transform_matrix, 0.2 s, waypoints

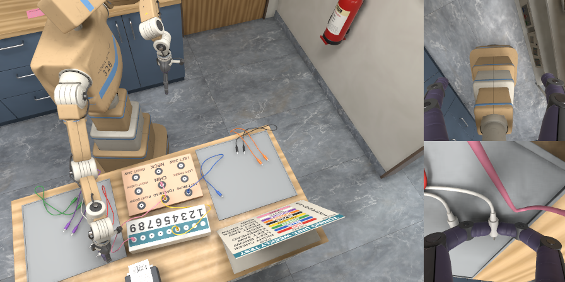R 117 -785 9, -24 -22 -95, 66 -75 0, 5, tips 0 -12 128, 0 10 130. L 347 -19 187, 0 0 -100, 0 -100 0, 126, tips 0 75 146, 0 -74 147. Base. Camera 520 -963 1310, 3 48 -88, 100 0 3
right matrix: 0.709 0.664 -0.240 0.117 0.627 -0.748 -0.216 -0.785 -0.323 0.003 -0.946 0.009; gripper: 0.005; thumb: 0.000 -0.012 0.128; index: 0.000 0.010 0.130
left matrix: 1.000 -0.001 -0.001 0.347 -0.001 -1.000 0.001 -0.019 -0.001 -0.001 -1.000 0.187; gripper: 0.126; thumb: 0.000 0.075 0.146; index: 0.000 -0.074 0.147
base: 0.000 0.000 0.000

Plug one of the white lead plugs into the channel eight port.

right matrix: 0.709 0.664 -0.239 0.089 0.627 -0.748 -0.220 -0.801 -0.324 0.006 -0.946 0.030; gripper: 0.000; thumb: 0.000 -0.008 0.127; index: 0.000 0.001 0.125
left matrix: 1.000 0.000 -0.001 0.347 0.000 -1.000 0.001 -0.018 -0.001 -0.001 -1.000 0.187
